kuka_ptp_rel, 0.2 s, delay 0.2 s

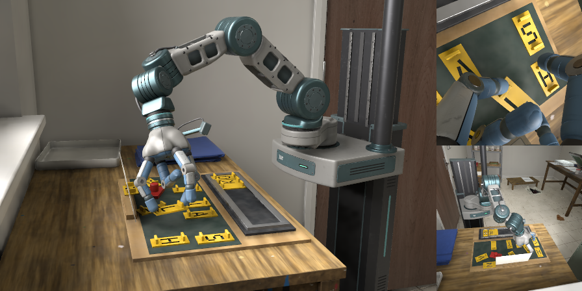R joints -36 40 44 78 -46 52 32, 641 241 64, -2 44 -90, 100 6 0, 54, tips 0 -15 157, 62 0 158, 0 59 157, 24 0 98. Torso joints 528. Camera 1049 1141 425, -48 -85 -24, -87 49 1

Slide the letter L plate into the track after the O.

PTP_REL {A1 -6.04, A2 8.50, A3 -9.16, A4 14.33, A5 6.60, A6 -9.35, A7 6.10}
GRIP(39.4)
